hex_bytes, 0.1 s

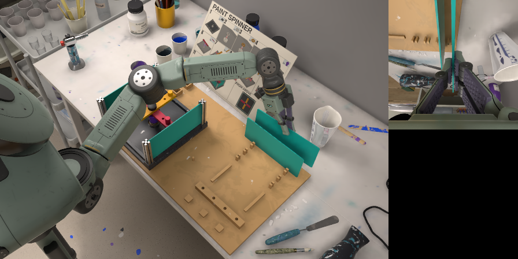R 291 1031 784, 34 89 -32, 68 0 73, 2. Camera 1195, -1 80 61, 100 1 0

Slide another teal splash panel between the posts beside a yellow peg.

7CC7F4730800800800FFF
